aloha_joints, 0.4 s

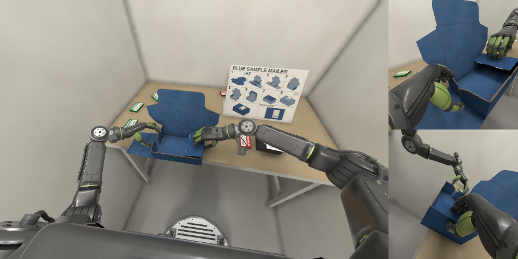R joints 63 36 -81 94 113 -38 -55, 442 15 75, 0 37 -93, 4 93 37, 29, tips 16 30 122, 20 73 125, 4 75 124, -13 78 122, -27 80 109. L joints 10 25 15 93 80 -77 -29, 472 260 64, 5 -61 -79, -85 39 -36, 70, tips 15 -4 125, 21 -90 126, 4 -88 124, -12 -90 122, -27 -91 108. Torso joints 418. Base. Head 7 49. Camera 99 10 584, 65 8 -75, 12 -99 0
[0.166, 0.436, 0.265, 1.630, 1.399, -1.346, -0.507, 0.73, 0.015, -0.004, 0.125, 0.021, -0.090, 0.126, 0.004, -0.088, 0.124, -0.012, -0.090, 0.122, -0.027, -0.091, 0.108, 1.097, 0.632, -1.421, 1.642, 1.974, -0.668, -0.960, 0.30, 0.016, 0.030, 0.122, 0.020, 0.073, 0.125, 0.004, 0.075, 0.124, -0.013, 0.078, 0.122, -0.027, 0.080, 0.109, 0.418, 0.000, 0.000, 0.000, 0.117, 0.850]

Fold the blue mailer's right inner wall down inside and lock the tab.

[0.168, 0.439, 0.263, 1.632, 1.396, -1.349, -0.499, 0.74, 0.015, -0.004, 0.124, 0.020, -0.087, 0.126, 0.005, -0.092, 0.126, -0.013, -0.090, 0.122, -0.027, -0.091, 0.108, 1.196, 0.584, -1.540, 1.643, 1.855, -0.716, -0.743, 0.54, 0.015, 0.012, 0.125, 0.021, 0.079, 0.125, 0.004, 0.078, 0.126, -0.013, 0.077, 0.122, -0.027, 0.080, 0.109, 0.418, 0.000, 0.000, 0.000, 0.117, 0.850]
